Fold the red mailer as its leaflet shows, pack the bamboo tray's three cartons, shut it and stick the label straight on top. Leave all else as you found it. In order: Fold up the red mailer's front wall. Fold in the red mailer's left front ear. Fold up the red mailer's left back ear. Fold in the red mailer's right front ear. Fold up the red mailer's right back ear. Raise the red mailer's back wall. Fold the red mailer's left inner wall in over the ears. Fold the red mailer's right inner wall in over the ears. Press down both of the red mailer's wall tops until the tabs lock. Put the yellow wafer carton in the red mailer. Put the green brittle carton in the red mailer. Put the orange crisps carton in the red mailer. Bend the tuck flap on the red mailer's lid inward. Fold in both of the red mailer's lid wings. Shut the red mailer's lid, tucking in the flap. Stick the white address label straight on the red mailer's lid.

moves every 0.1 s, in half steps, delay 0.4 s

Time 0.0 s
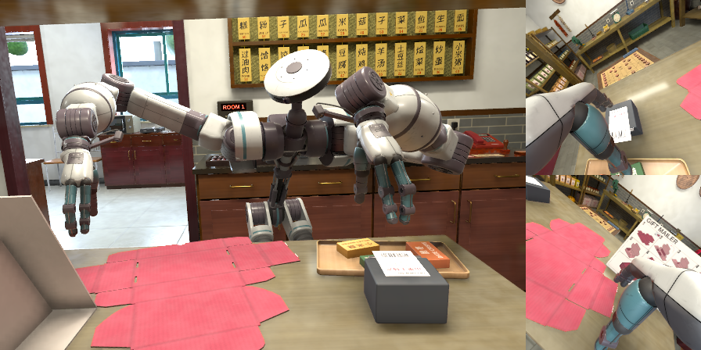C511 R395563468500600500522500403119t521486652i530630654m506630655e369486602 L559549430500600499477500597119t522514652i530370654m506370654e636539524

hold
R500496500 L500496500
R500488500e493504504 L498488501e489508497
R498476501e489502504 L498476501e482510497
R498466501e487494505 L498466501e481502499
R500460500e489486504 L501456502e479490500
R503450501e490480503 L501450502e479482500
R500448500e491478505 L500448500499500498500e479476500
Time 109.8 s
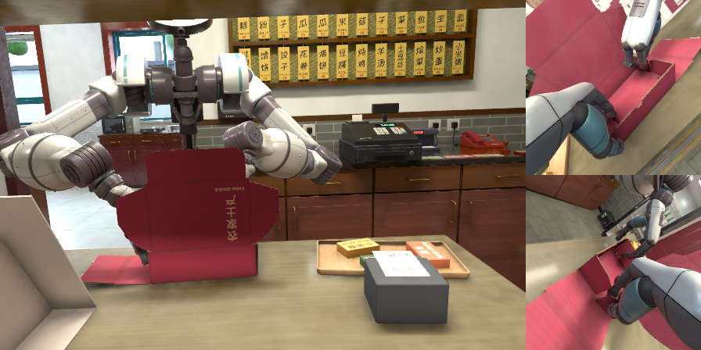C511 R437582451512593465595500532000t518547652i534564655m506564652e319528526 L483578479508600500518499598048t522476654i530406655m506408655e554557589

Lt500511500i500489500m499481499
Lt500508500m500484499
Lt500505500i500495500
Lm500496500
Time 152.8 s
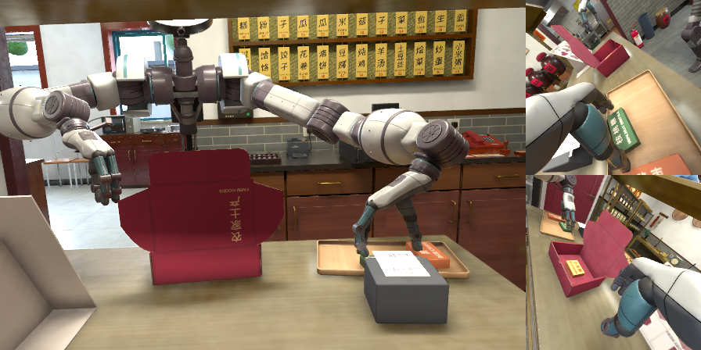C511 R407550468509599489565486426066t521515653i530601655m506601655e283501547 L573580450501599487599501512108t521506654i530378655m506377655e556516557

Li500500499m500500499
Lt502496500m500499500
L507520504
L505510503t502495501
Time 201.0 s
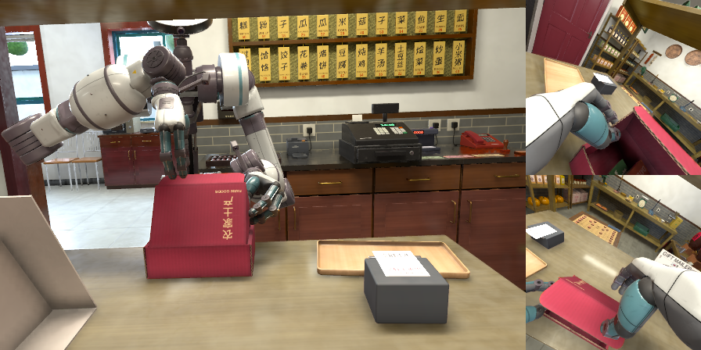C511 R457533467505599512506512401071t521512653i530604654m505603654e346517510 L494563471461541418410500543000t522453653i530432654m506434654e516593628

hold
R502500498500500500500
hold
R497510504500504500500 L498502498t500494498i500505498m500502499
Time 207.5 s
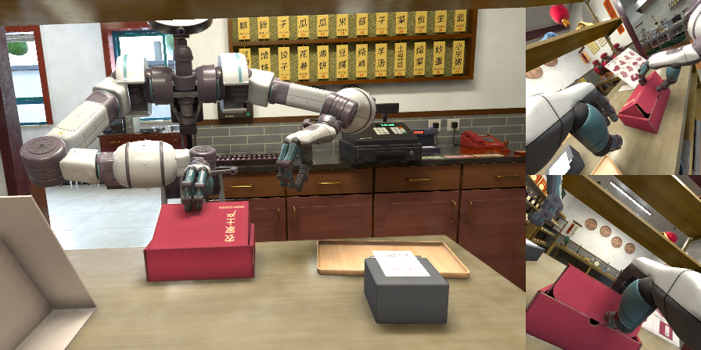C511 R460564477499575433498433425044t521530652i530593655m506594655e347535517 L521548482477594474562534571030t521467653i530417655m506417654e593509618

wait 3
R502508488516498501500
R504506480531496500500
R506508479537494499500e487484495
R506512483539496500500i500495500e491484494
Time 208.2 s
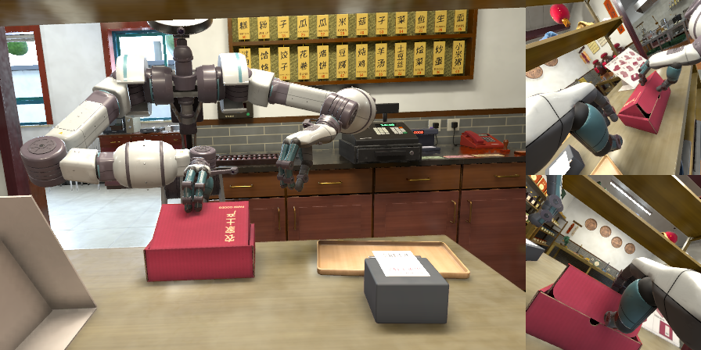C511 R460564477499575433498433425044t521530652i530593655m506594655e347535517 L521548482477594475562534571030t521467653i530417655m506417654e593509617

R505516487541496500500t502505500i500496500e495488495
R504522493541498500500t501505499m500496500e496496497
R503528496543498501500m500496500
R502534498545498501500
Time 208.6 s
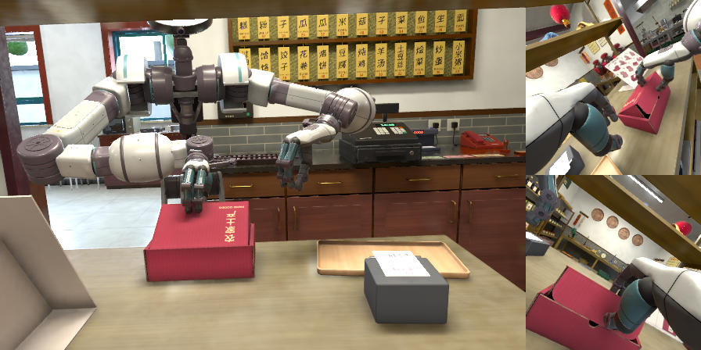C511 R461563476500584446500446416044t521527653i529590654m506592654e345532517 L521547483477594474562534571030t521467653i530417655m506417654e593509618

R502542498547498501500t500502500
R502550500547498501500
R502560502549498502500e505510503
R503568507551498502500e507512504
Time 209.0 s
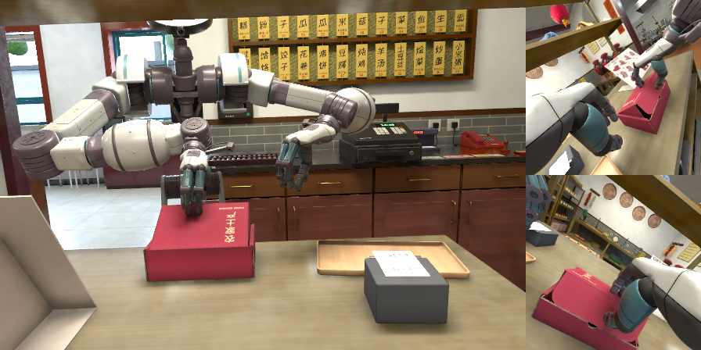C511 R461562475501595467500467405043t522530652i529591654m505595654e345529515 L521548483477594474562534571030t521467653i530417655m506417654e593509617

R502574509546498503500
R502578513540498504500
R504508493500500500500t500502500i501492500m501491501 L504506491
hold
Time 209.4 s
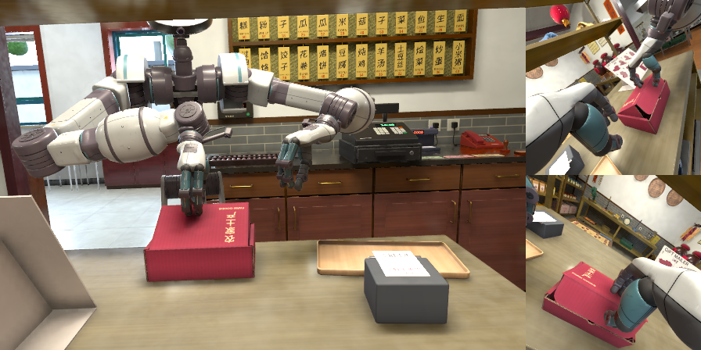C511 R461560475501599489500489401043t522532652i529593654m505597653e346527514 L521548483477594474562534571030t521467653i530417655m506417654e593509617

Rt500503499i500493499
R500500498t500502500i500498500
Rm500497500
Rt500502500
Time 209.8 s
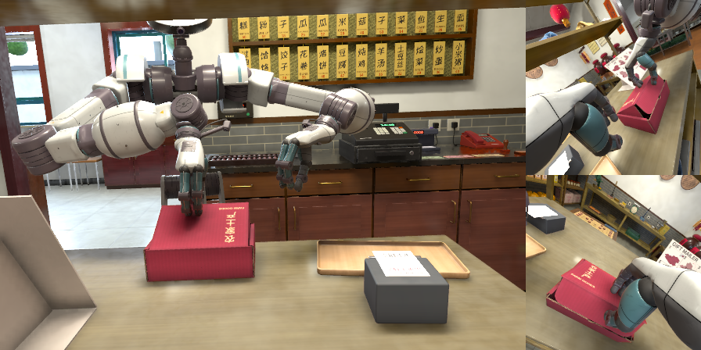C511 R461560474501600495500495400040t522532652i529591654m505594654e347526513 L521549483477594475561534571030t521467653i530417655m506417654e593509618

Rt500502500i500499500m500498500
Rt500503500i500498500m500498500
R500500502t499500500i500501500m500501500 L497508495503494505500t500504500i500496500m500496500
R498488508t499487501i500514502m500512501 L488514489508480510500t500507500i500493500m500493500
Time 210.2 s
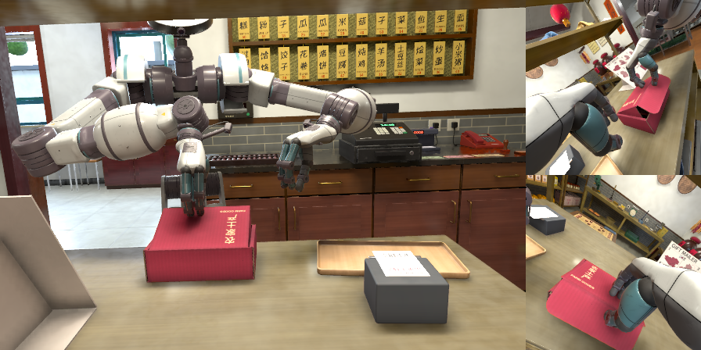C511 R462560474502600496501496400034t522532653i530585654m506588654e347527513 L521548482477594474562534571030t521467653i530417655m506417654e593509618

R500482510t499474501i500527502m500524501 L482518486513472515500t500510500i500490500m500490500
R501482513t500470500i500529500e501488496 L481518484513468517500t500511500i500489500m500489500
R501490515m500516500 L481520484513468517500t500509500i500491500m500491500
R499496514496500501500i500508499m500512499 L481518484511468517500i500495500m500495500
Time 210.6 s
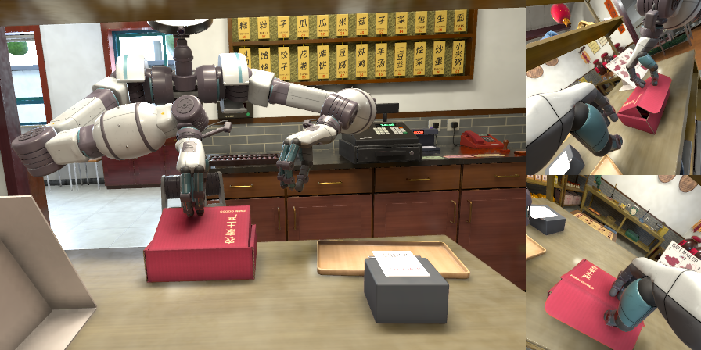C511 R462560474502600497500497400033t522532653i530584654m506587654e347527513 L521548482476594475560535572031t521468653i530416655m506416654e593509617

R501504516490498500500m500506500 L482520486513468517500
R500504518484496499500m500503500 L482520486512468519500
R502504519480494500500 L483518484513466517500
R502504519473494501500 L483518484513466517500
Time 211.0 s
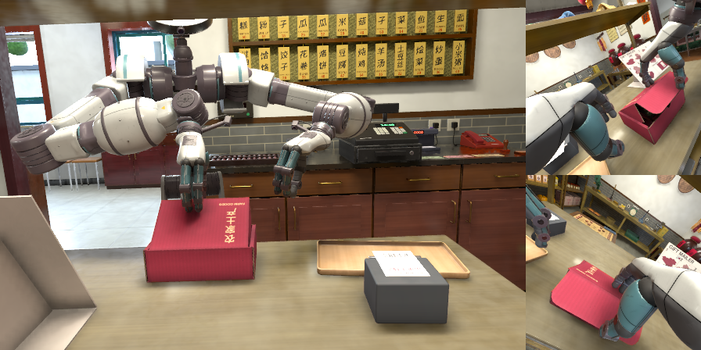C511 R462556476502600497500497400088t521504654i530614655m506610655e347525513 L517551478470593478539533586055t521480653i530404655m506404654e592510615

R502506519469494500500 L481516484511468517500
R500508520469494500500e487504505 L480520486511468517500
R500508518472494498500e489502506 L480518486513468517500
R499506514474494499500 L482518486513468517500
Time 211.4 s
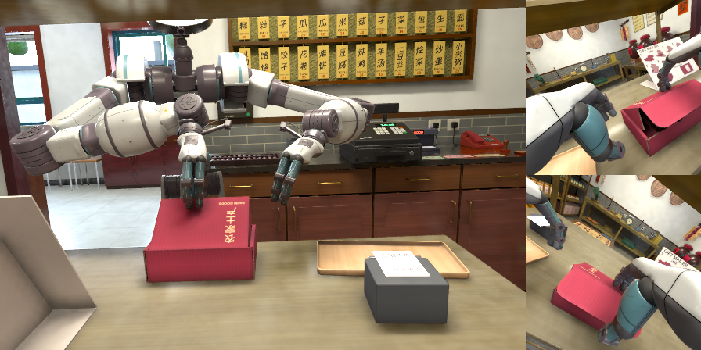C511 R462556480502599486503486401095t521500653i530616655m506616655e346526514 L513555475463591479513527595059t521482653i530402655m506402654e590514613

R500508512476496499500 L480520486513468517500
R500510512478496499500 L480520486513468517500
R502510511478498498500 L480518486513468517500
R500510510480500498500 L480518486513468515500
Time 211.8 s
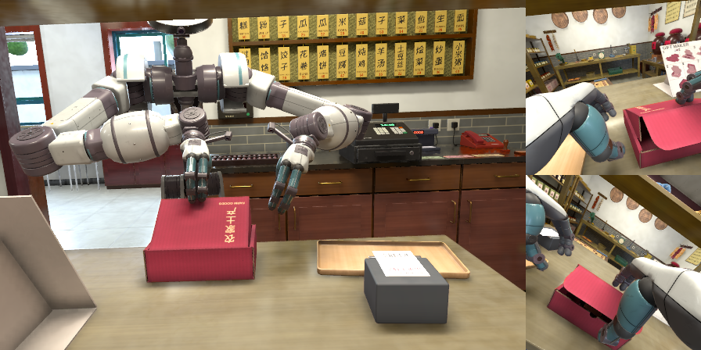C511 R462556483504594465507465407095t521500653i530616655m506616655e344527515 L509558472457587478488519597060t521482653i530402655m506402654e587521610

R500510510480500498500e504508503 L484516489510476512500
R500510508478500498500e504506501
R501512506478502498500 Le501498496
R501514506480502498500
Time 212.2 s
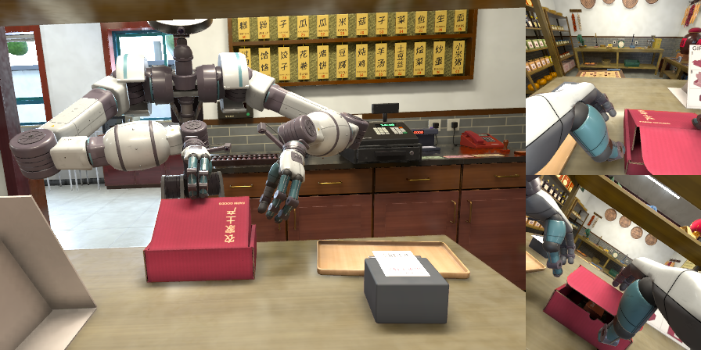C511 R462557484505587451509451413095t521500653i530616655m506616655e342529516 L505561469452584476467508594060t521482653i530402655m506402654e582529606

R499510504484502499500 L500500500
R498506502
hold
hold
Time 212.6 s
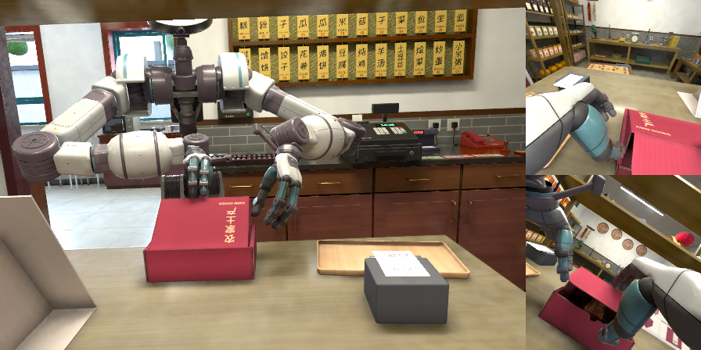C511 R462559485507578438508438422095t521500653i530616655m506616655e343531517 L503563467449582474454500589060t521482653i530402655m506402654e580533603

hold
hold
hold
hold
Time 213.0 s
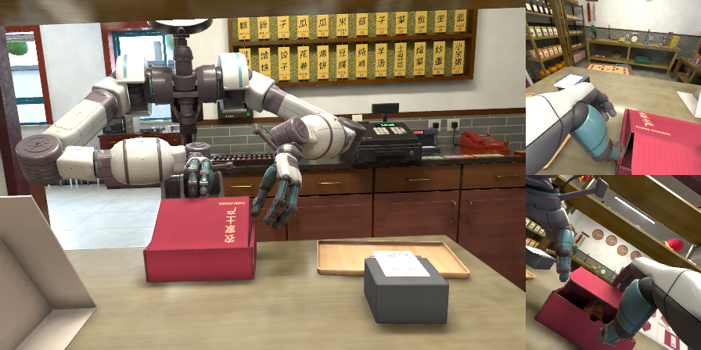C511 R462560486507572431507431428095t521500653i530616655m506616655e344533518 L503563467449582474454500589060t521482653i530402655m506402654e580532603

L500502502
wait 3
R501488496510504500500t500504500i500497500m500497500 L500508498500498500500
R499474494520510500500t500508500i500494500m500494500 L498516498
R500466492524510501500t500506500i500491500m500491500e518486490 L498520498
R500470492526508501500t500505500i500496500m500495500e517484489 L500520498
